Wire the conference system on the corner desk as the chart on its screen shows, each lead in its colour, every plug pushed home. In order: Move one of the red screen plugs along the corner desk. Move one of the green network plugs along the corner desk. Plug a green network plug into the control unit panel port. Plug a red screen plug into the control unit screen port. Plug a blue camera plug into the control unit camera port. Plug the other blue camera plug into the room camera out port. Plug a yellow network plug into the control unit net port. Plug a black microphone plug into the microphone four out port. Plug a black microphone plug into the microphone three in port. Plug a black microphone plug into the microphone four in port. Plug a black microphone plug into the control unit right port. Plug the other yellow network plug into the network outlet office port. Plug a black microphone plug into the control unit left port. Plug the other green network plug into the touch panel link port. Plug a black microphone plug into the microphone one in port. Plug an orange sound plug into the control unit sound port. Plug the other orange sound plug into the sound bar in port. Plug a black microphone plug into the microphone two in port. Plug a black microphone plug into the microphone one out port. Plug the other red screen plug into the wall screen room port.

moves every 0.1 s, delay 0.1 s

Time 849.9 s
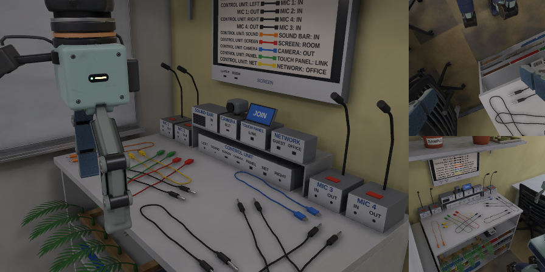C519 R469550346500600500452500588138e388449340

hold
B502502501
B506507505
B512513509
B518519514
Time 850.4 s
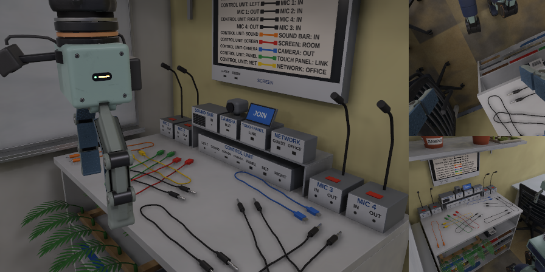C519 R470550349500600500452500587138e388449341

B523525518
B527530521
B529532522
B530534523
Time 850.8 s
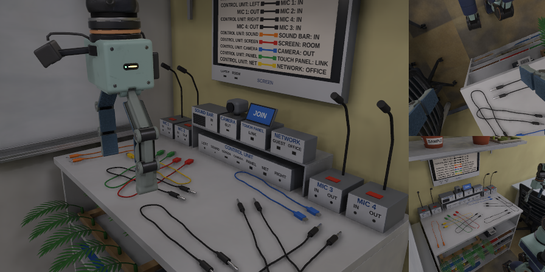C519 R473550369500600500447500585138e391449355

B530535524
B530534524
B528531522
B525527520
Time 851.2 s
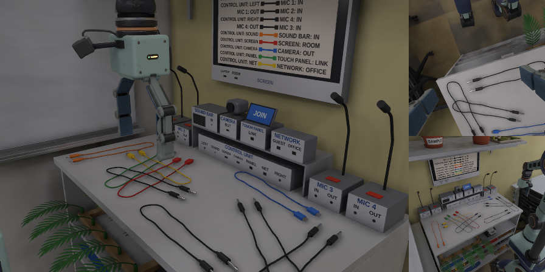C519 R474550395500600500441500580138e394449376

B521523517
B516518512
B510511508
B504504503
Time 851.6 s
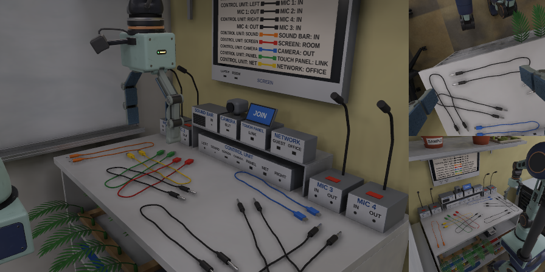C519 R474550412500600500437500578138e395449390

hold
hold
hold
hold
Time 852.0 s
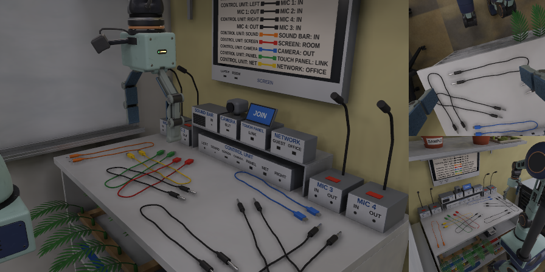C519 R474550412500600500437500578138e395449391

R500505513502499499460
R500511528503498498460
R500516540504496497460
R500518547506495496460
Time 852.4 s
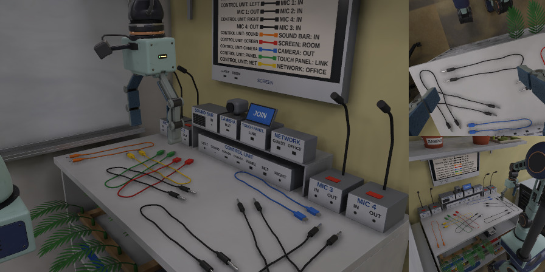C519 R474554421502600503435499576128e397449392

R500519551507496496460
R500520552507496496460
R500521553507495496460
R500520553507495495460
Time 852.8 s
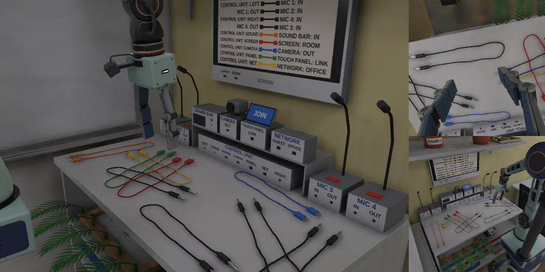C519 R474562443507599512430496571072e403449395

R500520553507495495472
R500520553507495495500
R500521553507496495500
R500520553507496494500
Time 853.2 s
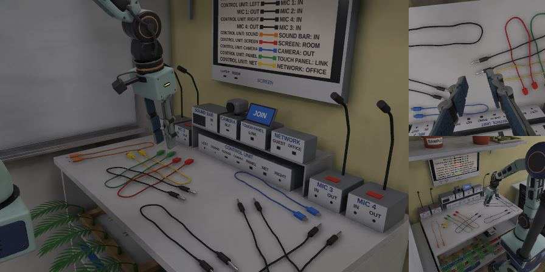C519 R474572466512597522425494566036e412451402

R500521554507495494500
R500520553507495495500
R500520552506496495500
R500520554506496494500
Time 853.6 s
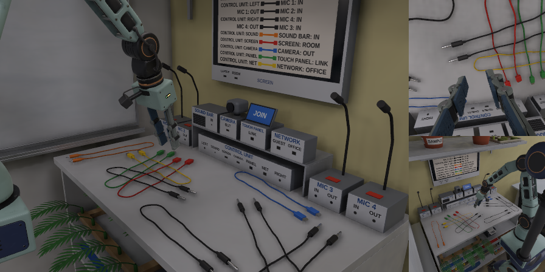C519 R473581489517593531420494560036e422455413

R500521554507496494500
R500521553507496494500
R500521553506496493500
R500520553506496493500
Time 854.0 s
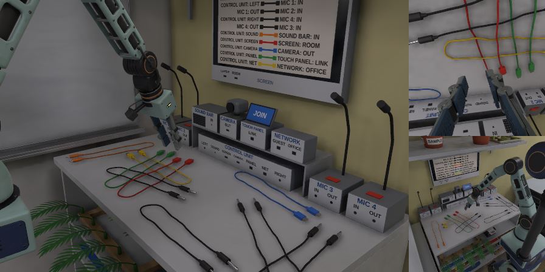C519 R473590512522589540416496555036e427463429

R500518549506496494500
R501517543505496495500
R501513535504497495500
R501509525503498496500
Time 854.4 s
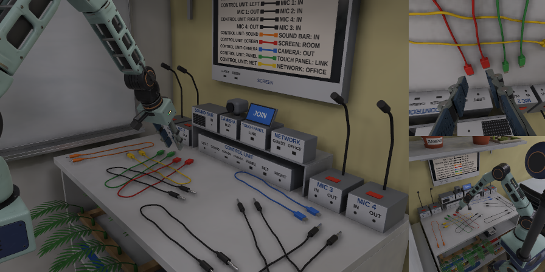C519 R473599532526584548413499550036e426473446

R501504513502499498500
R501501504
hold
hold
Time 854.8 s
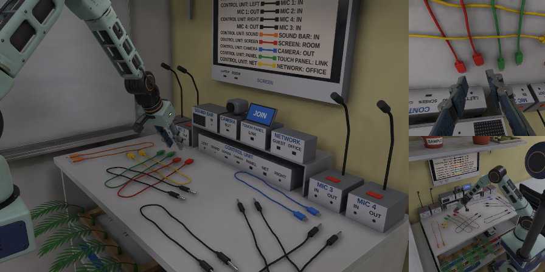C519 R473600537528582550413500549036e425477451

hold
hold
R501500499
hold
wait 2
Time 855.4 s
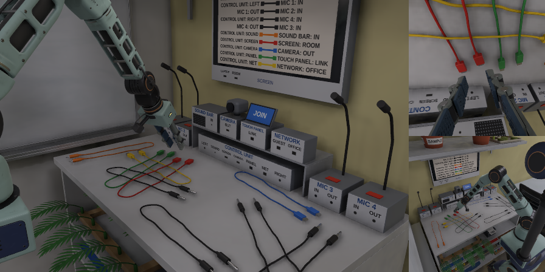C519 R473600537528582550413500549036e425477451

R499514507500497500500
R499528512500495499500
R500532511500496500500
R500526507501498500500
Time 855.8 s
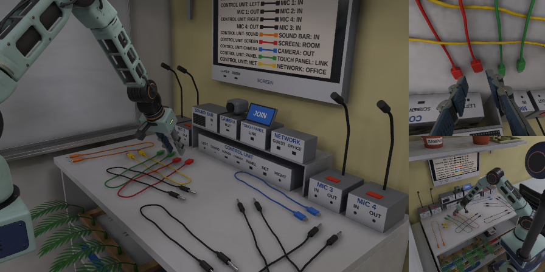C519 R473608540526582551410501545036e428482454

R501518502
R499511501
R500504500
hold
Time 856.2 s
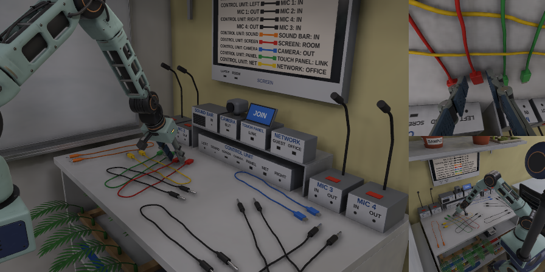C519 R473615541525582552410500544036e431488458

hold
R500503500499500500464
hold
hold
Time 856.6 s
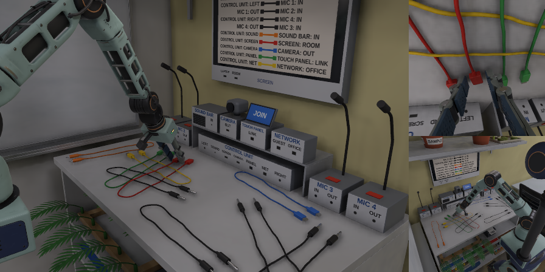C519 R472615542525582552410500544030e431488458

hold
hold
hold
R500494497
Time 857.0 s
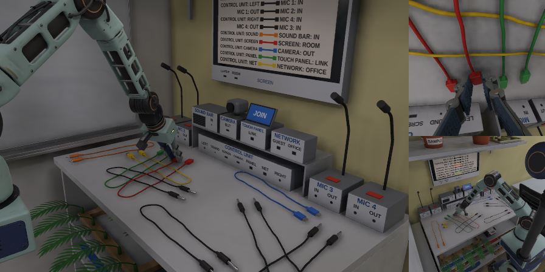C519 R472615542525582552410500544019e431488458

R498481496499499500500
R487470494499494500500
R472471487498489500500
R462477484498485501500
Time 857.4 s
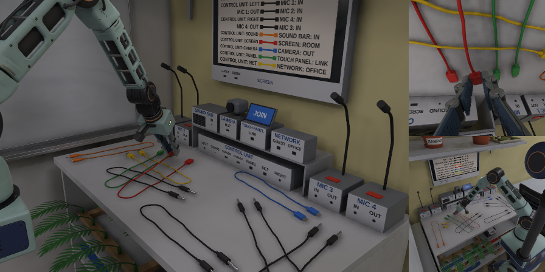C519 R469606539522582552408501538019e430482453

R457483483498481501500
R455487483499479501500
R454490483500480501500
R453492484500479501500
